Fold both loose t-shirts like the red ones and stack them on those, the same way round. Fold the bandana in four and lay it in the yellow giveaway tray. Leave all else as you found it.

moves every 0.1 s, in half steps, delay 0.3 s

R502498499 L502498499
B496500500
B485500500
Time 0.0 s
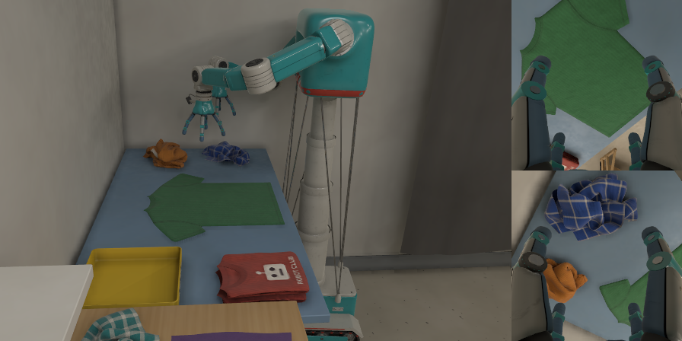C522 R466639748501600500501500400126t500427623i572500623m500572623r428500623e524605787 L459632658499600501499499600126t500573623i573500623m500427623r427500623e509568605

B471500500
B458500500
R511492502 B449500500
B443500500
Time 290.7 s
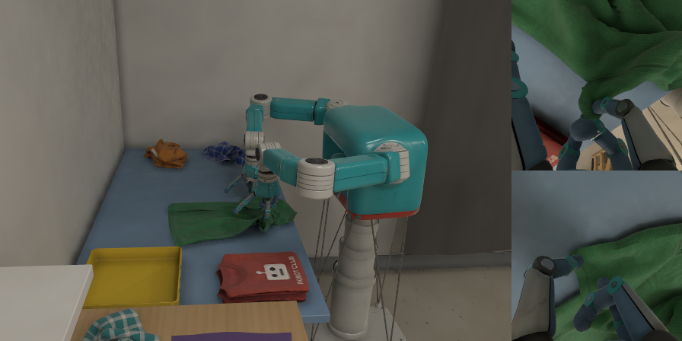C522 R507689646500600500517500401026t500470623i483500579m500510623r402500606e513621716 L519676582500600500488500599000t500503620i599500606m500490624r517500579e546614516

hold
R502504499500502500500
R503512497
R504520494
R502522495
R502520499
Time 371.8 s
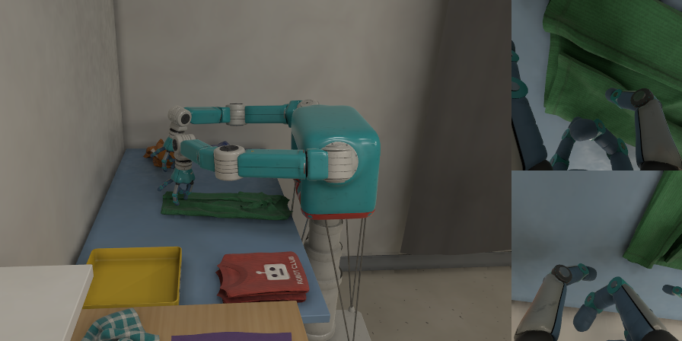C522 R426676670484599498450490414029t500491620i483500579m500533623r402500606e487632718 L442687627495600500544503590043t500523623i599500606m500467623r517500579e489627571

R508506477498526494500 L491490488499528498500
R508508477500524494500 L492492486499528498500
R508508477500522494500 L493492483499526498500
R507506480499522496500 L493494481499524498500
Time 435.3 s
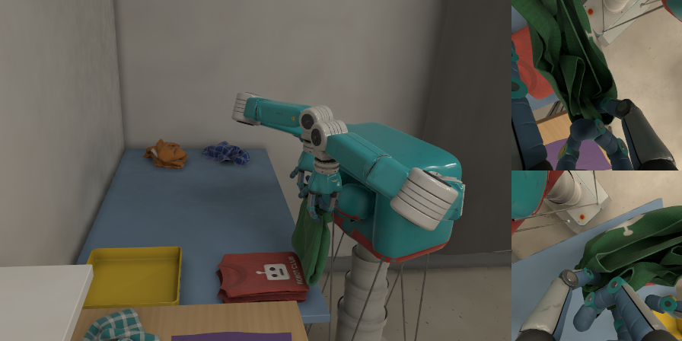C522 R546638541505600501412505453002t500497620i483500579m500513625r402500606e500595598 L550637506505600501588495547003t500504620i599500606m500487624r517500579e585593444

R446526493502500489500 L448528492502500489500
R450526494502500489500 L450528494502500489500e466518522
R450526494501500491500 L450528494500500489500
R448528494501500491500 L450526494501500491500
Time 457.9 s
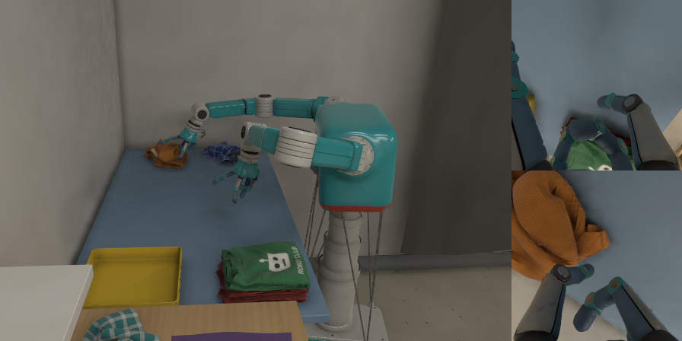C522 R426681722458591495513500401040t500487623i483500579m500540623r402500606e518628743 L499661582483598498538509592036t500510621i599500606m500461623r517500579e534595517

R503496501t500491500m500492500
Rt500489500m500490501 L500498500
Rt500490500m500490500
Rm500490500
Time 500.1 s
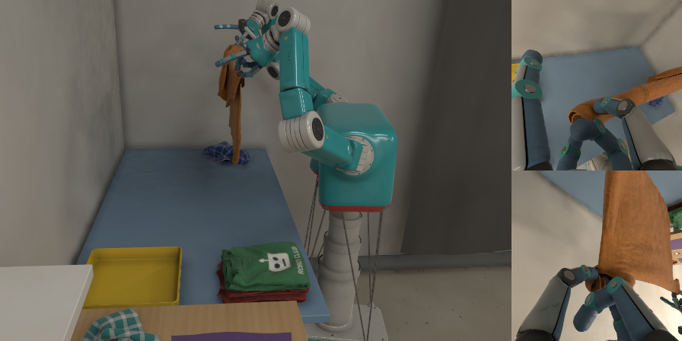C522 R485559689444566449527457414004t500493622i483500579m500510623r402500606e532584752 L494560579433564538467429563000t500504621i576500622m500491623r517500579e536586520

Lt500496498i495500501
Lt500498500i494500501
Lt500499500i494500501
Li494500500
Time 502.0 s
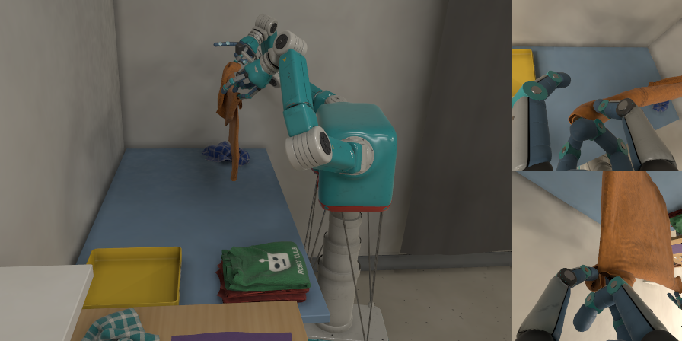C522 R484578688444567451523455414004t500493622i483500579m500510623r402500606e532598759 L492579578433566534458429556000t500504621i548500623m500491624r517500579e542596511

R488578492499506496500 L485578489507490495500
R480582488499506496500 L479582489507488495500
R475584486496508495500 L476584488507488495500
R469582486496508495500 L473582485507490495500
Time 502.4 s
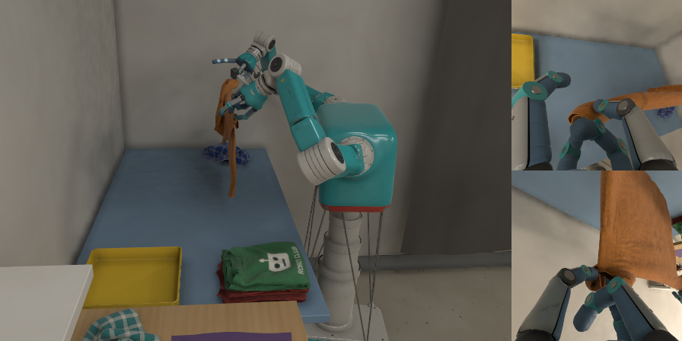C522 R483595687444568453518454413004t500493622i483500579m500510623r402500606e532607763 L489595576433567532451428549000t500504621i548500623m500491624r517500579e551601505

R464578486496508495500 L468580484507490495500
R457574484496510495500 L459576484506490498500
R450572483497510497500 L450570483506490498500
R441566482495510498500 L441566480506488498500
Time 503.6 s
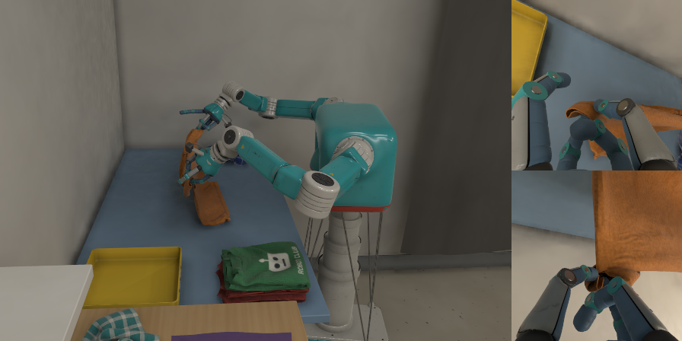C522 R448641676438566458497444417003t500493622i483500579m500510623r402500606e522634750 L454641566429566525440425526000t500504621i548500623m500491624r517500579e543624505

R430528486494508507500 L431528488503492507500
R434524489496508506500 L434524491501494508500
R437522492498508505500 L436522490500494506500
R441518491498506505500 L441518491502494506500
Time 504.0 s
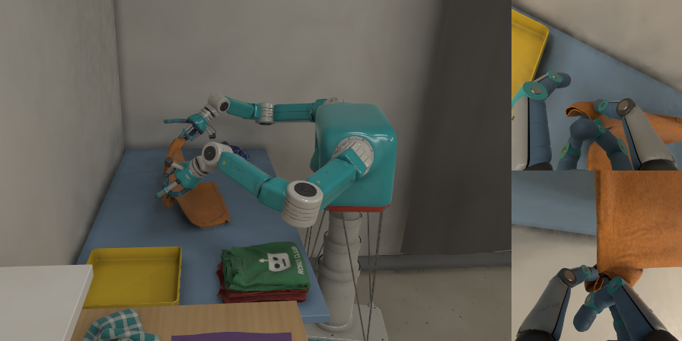C522 R431650673433562459494441420003t500493622i483500579m500510623r402500606e518637740 L438649563425562522441422520000t500504621i548500623m500491624r517500579e535632511

R445516491498504505500 L446514493502494506500
R450512492498504505500 L450514494500494506500
R452508493498504505500 L453510495500494506500
R457508495498504505500 L457508493
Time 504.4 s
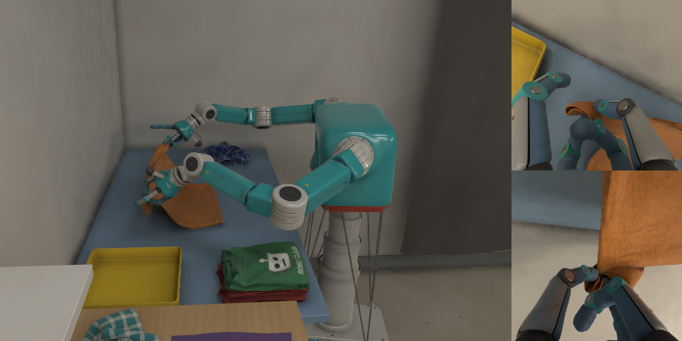C522 R417655671429559461492439421003t500493622i483500579m500510623r402500606e515637728 L424654561421558519444419517000t500504621i548500623m500491624r517500579e528636518

R462506496500504504500 L461506494501496504500
R475504497500504504500 L475504497
R490500497
L503494501499500503500
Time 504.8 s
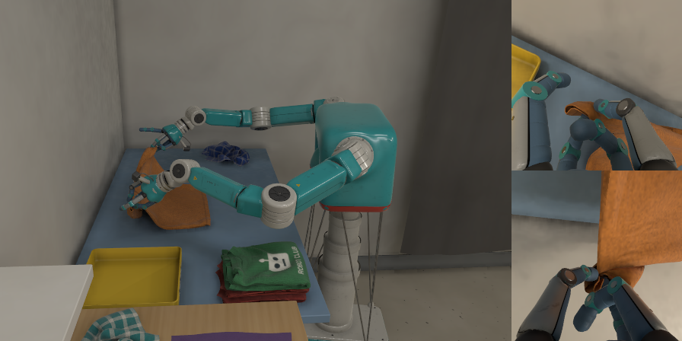C522 R408657670426556462493437422003t500493622i483500579m500510623r402500606e513634719 L414657560419556517446417515000t500504621i548500623m500491624r517500579e524638523

hold
hold
hold
L502496499
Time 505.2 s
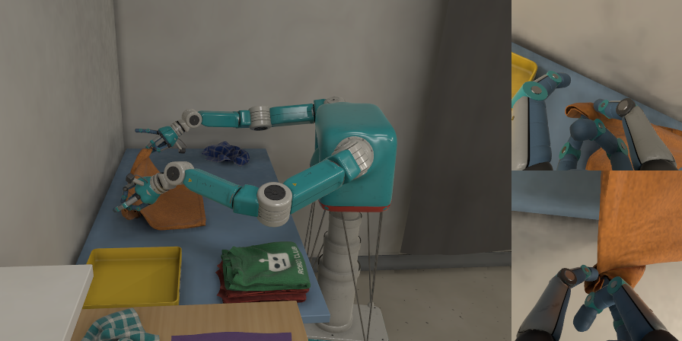C522 R404658669425554463493437423003t500493622i483500579m500510623r402500606e513632712 L411658559418554516447416514000t500504621i548500623m500491624r517500579e522639525

hold
hold
hold
hold
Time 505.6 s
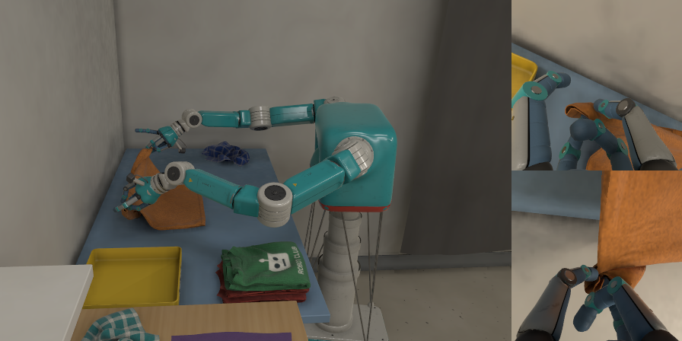C522 R404658669425554463493437423003t500493622i483500579m500510623r402500606e513632712 L411658559418554516448416514000t500504621i548500623m500491624r517500579e522639525

hold
hold
hold
R503506501499500498500 L502508499501500497500
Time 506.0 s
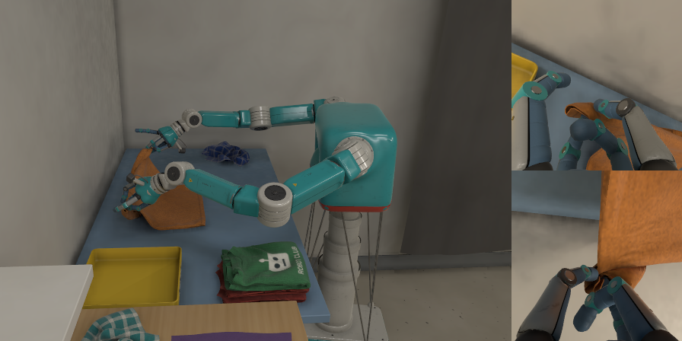C522 R404658669425554463493437423003t500493622i483500579m500510623r402500606e513632712 L411658559418554516448416514000t500504621i548500623m500491624r517500579e522639525

R503518503499502496500 L504518499
R508526503498502494500 L508526499503500497500
R510528503497502493500 L513528499502500495500
R517528504496504491500 L518530502502500493500
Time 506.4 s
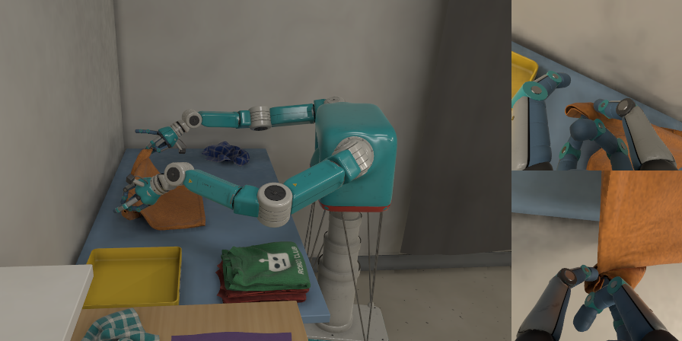C522 R404660669425555463492437423003t500493622i483500579m500510623r402500606e513633712 L411659559418555516447417514000t500504621i548500623m500491624r517500579e522639525

R522530502496506491500 L522532502499500492500
R532532505496506489500 L532532505499500492500
R539530506497506486500 L538530504498500490500
R541528506496508484500e512522541 L541530506498500490500
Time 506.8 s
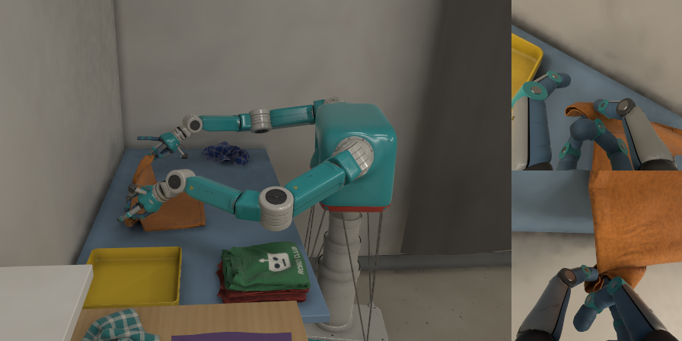C522 R407667670428559464486436425003t500493622i483500579m500510623r402500606e513636713 L414666559421558517443419513000t500504621i548500623m500491624r517500579e523641525

R541530506494508485500e510520537 L543532505500500489500
R543532505494506485500 L543532505500502489500
R543528505497506486500 L543530505499502487500
R541526506497506486500 L543528505499500487500
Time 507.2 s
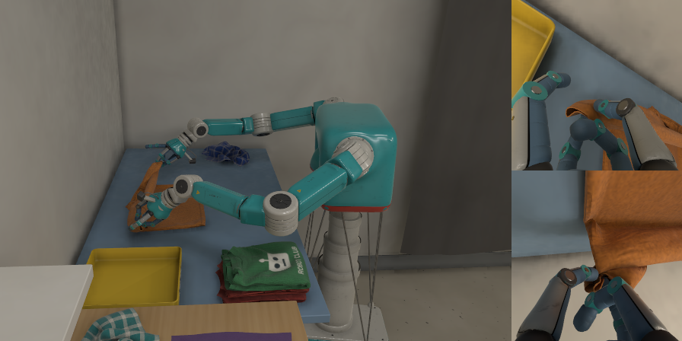C522 R416675671433565466474435428003t500493622i483500579m500510623r402500606e516643723 L423675561426565516437424513000t500504621i548500623m500491624r517500579e528644521

R539526506497506486500 L541528506500500489500
R538526504497506486500 L538526504500502489500
R536524505499504487500 L536524505498502490500
R533520507500504489500 L534518504499500492500
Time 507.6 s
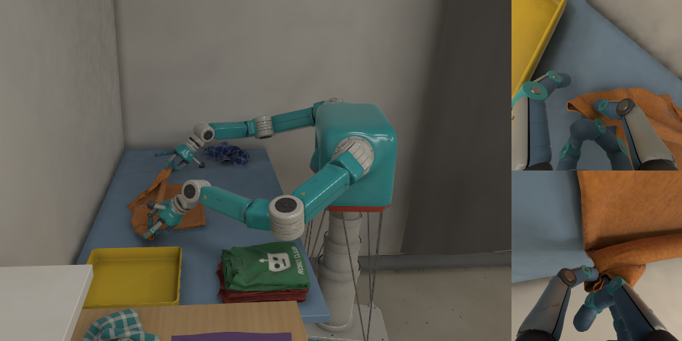C522 R424682672438571467464437432003t500493622i483500579m500510623r402500606e518648729 L432682562432571517430430514000t500504621i548500623m500491624r517500579e531645518

R529516504498504490500 L532518505501500491500
R527514502498504490500 L525514503499502492500
R520510503499504492500 L520510503500502494500
R511504502 L513504501
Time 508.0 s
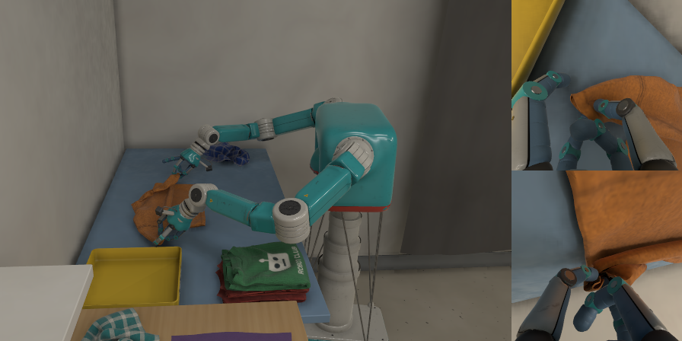C522 R432688673443576468456439434003t500493622i483500579m500510623r402500606e520651733 L439688563437576517426435515000t500504621i548500623m500491624r517500579e534645516

hold
R503498501
hold
hold
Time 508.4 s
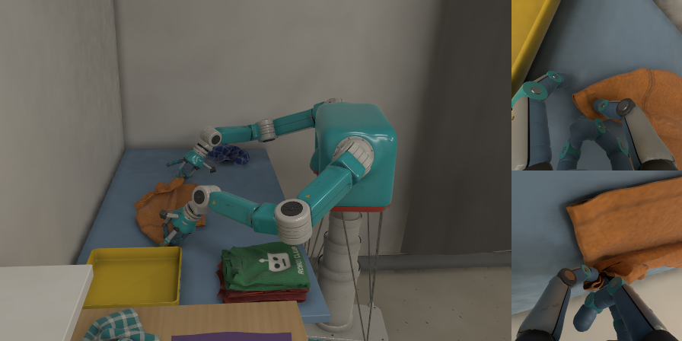C522 R434690674446578469453441435003t500493622i483500579m500510623r402500606e521652733 L442690563439578517424437516000t500504621i548500623m500491624r517500579e535646515

R502496499
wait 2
Lt500510499m500493500
hold
Lt500512500m500493500
Lt500517502m500493499
Lt500517503m500493499
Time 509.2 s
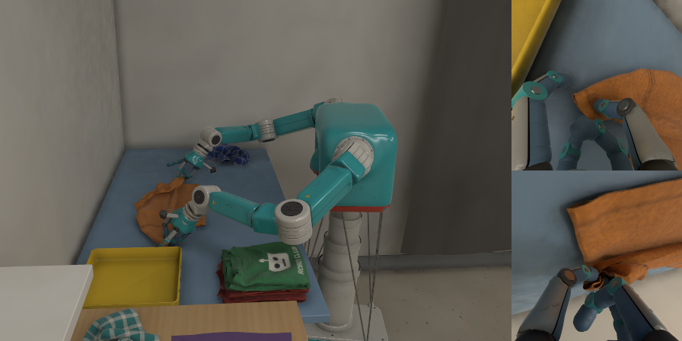C522 R434690674446578469453441435003t500493622i483500579m500510623r402500606e521652734 L441690563439578517424437516006t500509621i548500623m500490623r517500579e535645515

Lm500492500
Lm500490501
Lm500490501
hold
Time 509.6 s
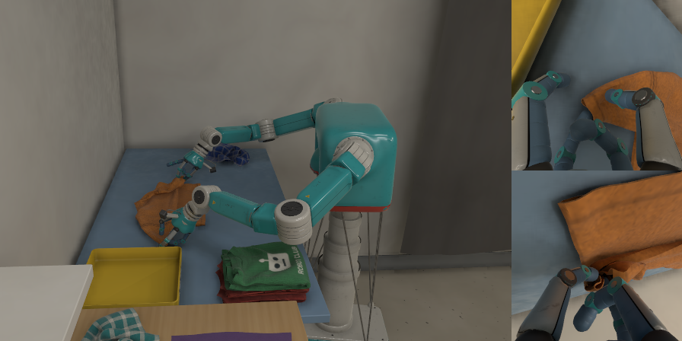C522 R434690674446578469453441435003t500493622i483500579m500510623r402500606e521652734 L441690563439578517424437516030t500526622i548500623m500482622r517500579e535645515

hold
hold
hold
Rt500495500m500506500
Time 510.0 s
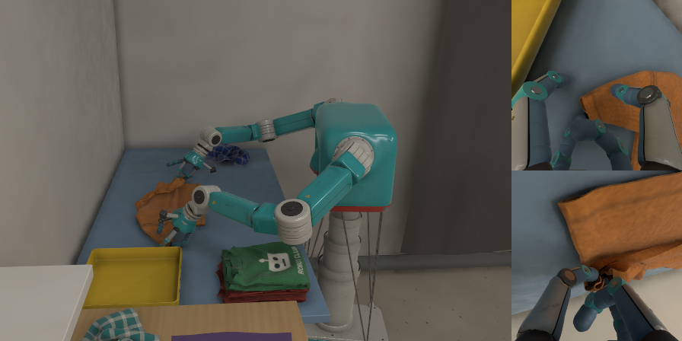C522 R434690674446578469453441435003t500493622i483500579m500510623r402500606e521652734 L441690563439578517424437516046t500531623i548500623m500472623r517500579e535645515

Rt500488502m500507500
Rt500488501m500507500
Rt500488500m500507499
Rt500488500m500507499
Rt500491499m500508500
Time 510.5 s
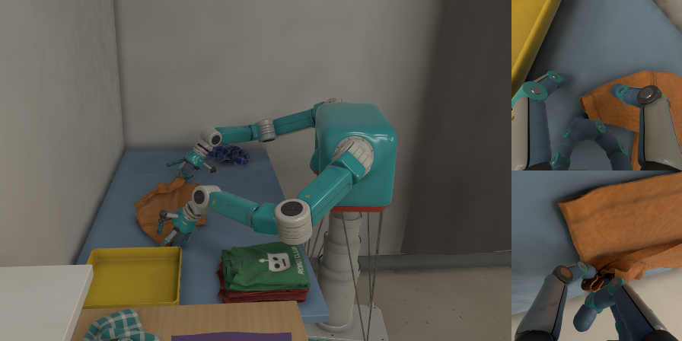C522 R434690674446578469453441435015t500486623i483500579m500514623r402500606e521652734 L441690563439578517424437516048t500531623i548500623m500470623r517500579e535645515

Rt500497498m500510501
Rt500501497m500511501
Rt500500499
Rt500496502
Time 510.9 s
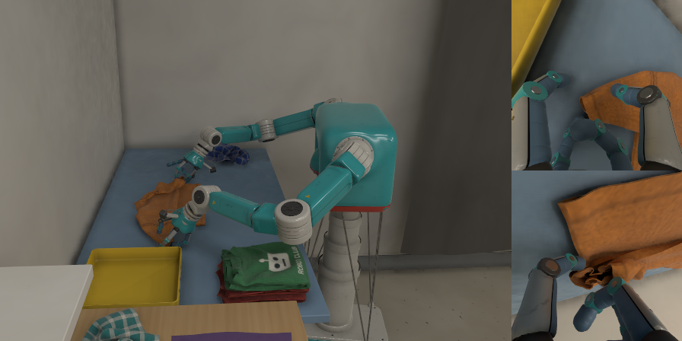C522 R434690674446578469453441435037t500473622i483500579m500523622r402500606e521652734 L441690563439578517424437516048t500531623i548500623m500470623r517500579e535645515

hold
hold
hold
hold
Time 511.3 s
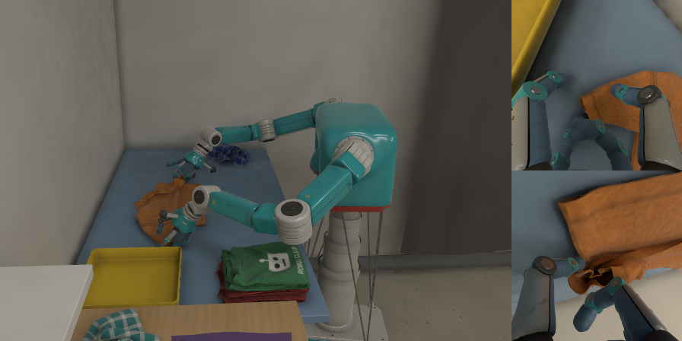C522 R434690674446578469453441435046t500472622i483500579m500531623r402500606e521652734 L441690563439578517424437516048t500531623i548500623m500470623r517500579e535645515

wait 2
R506490504 L513486495501496497500
R510484509502498499500 L524474491504494494500
R513482512 L529466491506492493500
R513480512503498501500 L528468494506490493500
R512480515504498500500 L523470499507488491500
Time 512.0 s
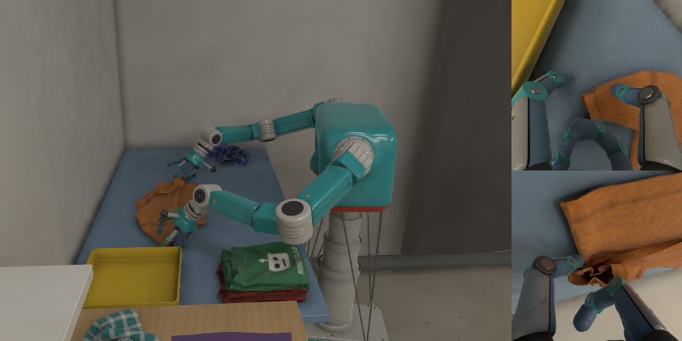C522 R435688675446578469453441434048t500470623i483500579m500532623r402500606e522652735 L444687562440579517422438513048t500531623i548500623m500470623r517500579e536644513

R513478512504496500500 L521472505507488491500
R513478510504496500500 L518470508509484490500
R513478510506494500500 L517472511509480490500
R514476509508494499500 L514472514509478490500
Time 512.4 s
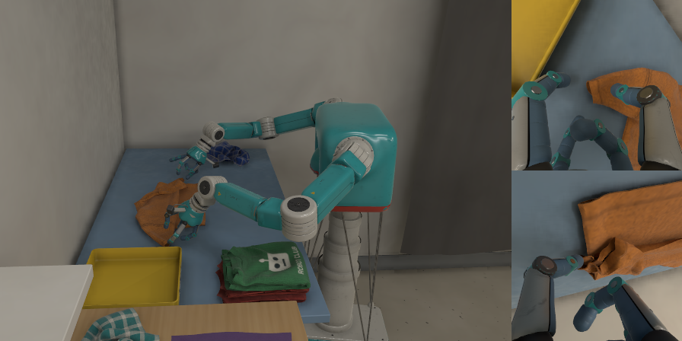C522 R438685677446579470454443432048t500470623i483500579m500532623r402500606e522651739 L449681562444581516418443503048t500531623i548500623m500470623r517500579e538640511

R514476509510492498500 L513472516510476487500
R512476508511490500500 L514474518510474487500
R512476508513490501500 L512476519510472487500
R514478508514488499500 L512480521510470487500
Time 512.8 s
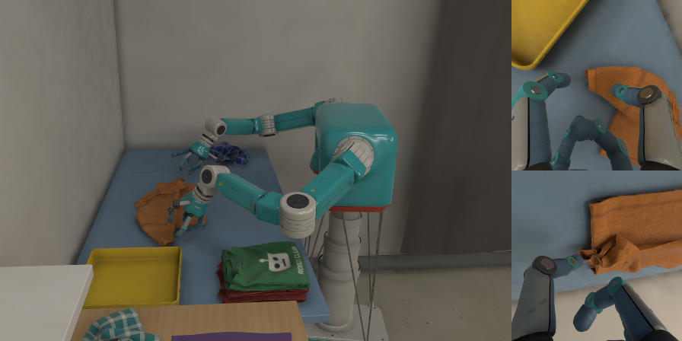C522 R440681679448581472457447427048t500470623i483500579m500532623r402500606e522649741 L452677564448584514415449488048t500531623i548500623m500470623r517500579e536639511

R513478506514486499500 L513482523510470487500
R512480504514486499500 L513488523511470489500
R512484504514488499500 L514490525511468489500
R513486501514488499500 L516490526510468487500
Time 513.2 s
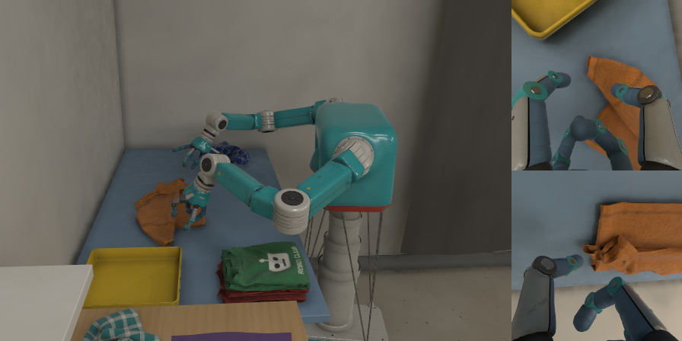C522 R443676681451584476464456418048t500470623i483500579m500532623r402500606e521644743 L455672569454588509416460463048t500531623i548500623m500470623r517500579e531638515

R513490499514486499500 L515490528510468487500
R512490498513486499500 L516492530511466489500
R513490495513486499500 L515492533511466489500
R514490492512486498500 L513492534509466490500
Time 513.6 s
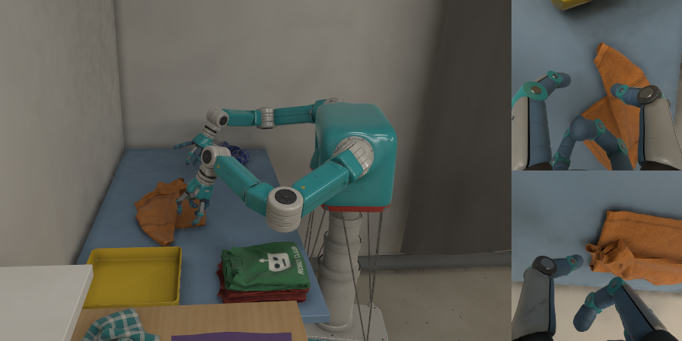C522 R445674682454587480472465410048t500470623i483500579m500532623r402500606e520640742 L458671574460592506425471441048t500531623i548500623m500470623r517500579e527639519

R512492491512486498500 L512494532509466490500
R509492490512486498500 L512494532509466490500
R511494489512486498500 L512494532507466491500
R512496491512486498500 L509494529506468493500
